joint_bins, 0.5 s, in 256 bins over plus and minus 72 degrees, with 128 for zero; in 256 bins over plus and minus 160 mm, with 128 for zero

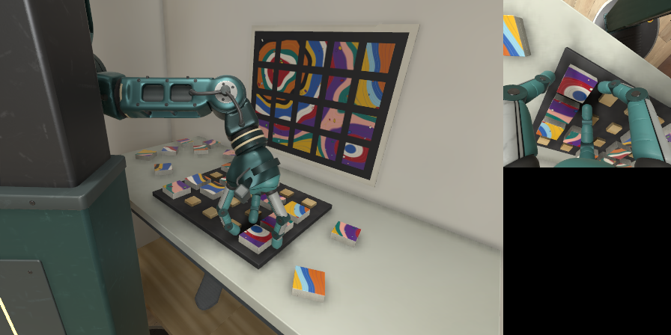R joints 92 -8 101 -28 -64 -132, 20 -298 880, 0 0 -100, 70 72 0, 64, tips 0 -63 152, 25 14 152, -25 15 153. Torso joints 842. Base. Camera -405 -261 1194, 91 -7 -41, -5 -100 6

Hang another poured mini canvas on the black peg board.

124 147 119 131 120 122 112 128 128 128 128 128 128 128 128 128 128 128 128 128
